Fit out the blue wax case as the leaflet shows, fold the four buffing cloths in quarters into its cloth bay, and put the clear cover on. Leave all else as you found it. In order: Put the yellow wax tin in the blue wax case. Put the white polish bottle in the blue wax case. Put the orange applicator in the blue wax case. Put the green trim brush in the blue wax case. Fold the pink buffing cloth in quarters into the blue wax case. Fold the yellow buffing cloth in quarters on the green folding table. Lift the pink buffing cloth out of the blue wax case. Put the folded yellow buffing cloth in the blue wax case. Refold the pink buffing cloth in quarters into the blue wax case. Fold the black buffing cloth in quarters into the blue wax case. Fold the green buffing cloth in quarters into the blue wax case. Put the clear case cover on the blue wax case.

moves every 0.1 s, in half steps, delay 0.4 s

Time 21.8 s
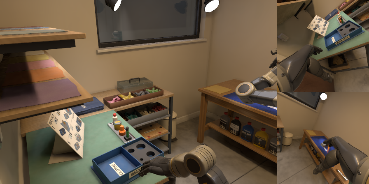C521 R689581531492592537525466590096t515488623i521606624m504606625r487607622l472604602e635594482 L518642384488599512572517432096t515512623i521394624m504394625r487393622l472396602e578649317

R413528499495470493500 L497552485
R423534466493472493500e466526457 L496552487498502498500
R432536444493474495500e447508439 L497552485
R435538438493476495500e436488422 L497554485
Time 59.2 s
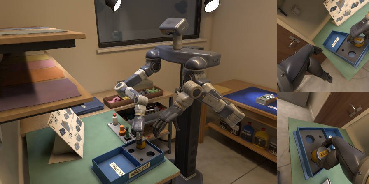C521 R500672500500600500482500402049t515515624i524578625m506579625r490543556l478542551e466624595 L532628454500600500597500524096t515512623i521394624m504394625r487393622l472396602e620619477

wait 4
R500502502
R500506502
R500508502
R502506502
R501508504
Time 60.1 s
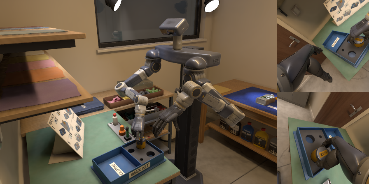C521 R500672500500600500482500402049t516514625i524578625m506579625r490543556l478542551e466624595 L532628454500600500597500524096t515512623i521394624m504394625r487393622l472396602e620619477

R501510504
R500510502
R500510502
R502510502
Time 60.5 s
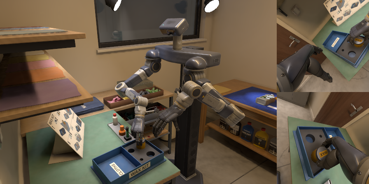C521 R500674500500600500482500402049t516514625i524578625m506579625r490543556l478542551e467625595 L532628454500600500597500524096t515512623i521394624m504394625r487393622l472396602e620619477

R502510502
R502510502
R499510504
Re498496498
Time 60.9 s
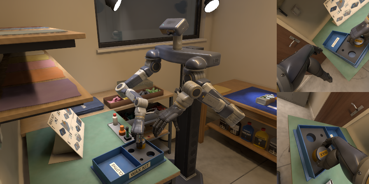C521 R500677500500600500482500402049t516514625i524578625m506578625r490543556l478542551e467627596 L532628454500600500597500524096t515512623i521394624m504394625r487393622l472396602e620619477

R500500502
hold
hold
hold
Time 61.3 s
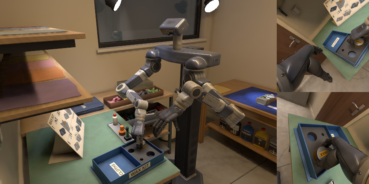C521 R500679500500600500482500402049t516514625i524578625m506578625r490543556l478542551e468627596 L532628454500600500597500524096t515512623i521394624m504394625r487393622l472396602e620619477

hold
hold
Rt500521496m500490498
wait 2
R502500502
R502502502
